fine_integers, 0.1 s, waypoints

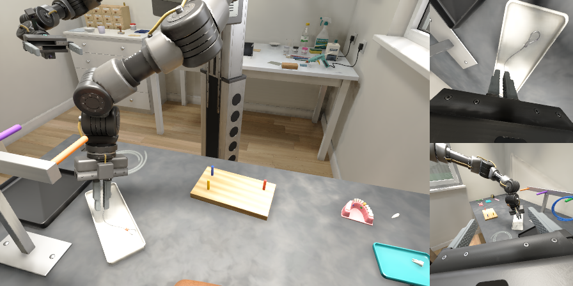R 538 -35 323, -14 99 -7, 98 15 14, 110. L 618 380 52, 30 28 -91, -95 13 -28, 8. Camera 693 881 527, -55 -63 -55, -76 65 3
53797,-3542,32264,-10680,-14280,-11784,11000,61845,37994,5150,-18394,20043,20,818

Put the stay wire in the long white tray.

53776,-3551,32283,-10680,-14282,-11785,11000,61580,37700,5550,-18397,20032,20,820
